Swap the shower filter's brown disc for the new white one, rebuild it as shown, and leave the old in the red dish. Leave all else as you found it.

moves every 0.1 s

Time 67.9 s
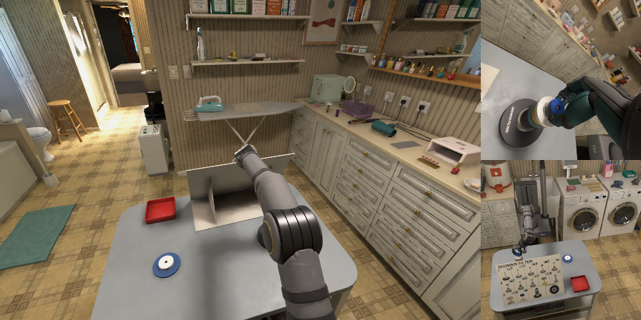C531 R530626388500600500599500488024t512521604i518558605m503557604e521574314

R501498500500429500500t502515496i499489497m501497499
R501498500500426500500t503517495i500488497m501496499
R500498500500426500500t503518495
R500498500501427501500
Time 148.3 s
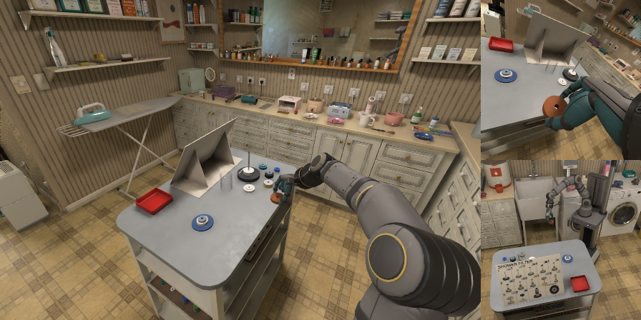C530 R530617388467594493479500598027t513512605i513567605m505537555e552559290

B505519490
B507526487
B508533484
B509540480
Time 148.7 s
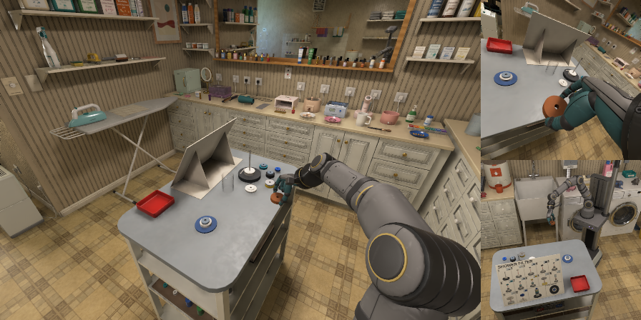C531 R530617388467594493479500598027t513512605i513567605m505537555e552560289

B511546477
B513551474
B515556472
B516561469
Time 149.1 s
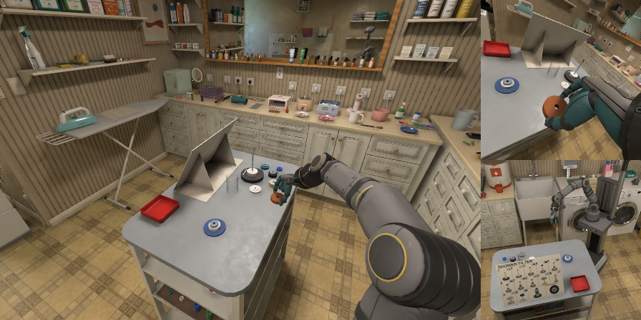C531 R530617388467594493479500598027t513512605i513567605m505537555e552560290

B517565467
B518569465
B519572464
B519574463
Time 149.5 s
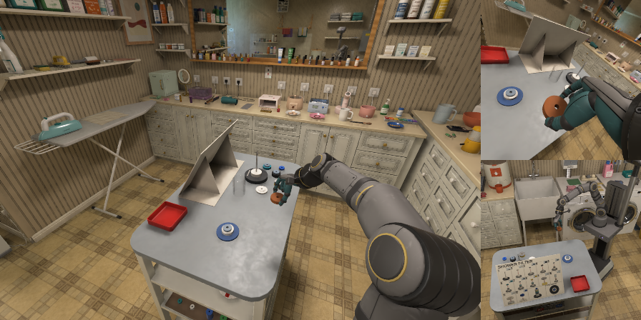C531 R530617388467594493479500598027t513512605i513567605m505537555e552560290

B520576462
B521577461
B521578460
B521578460
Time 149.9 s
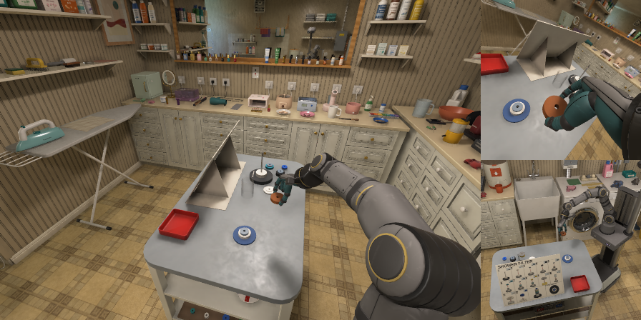C531 R530617388467594493479500598027t513512605i513567605m505537555e553559290

B520577461
B520576462
B519574463
B519571464
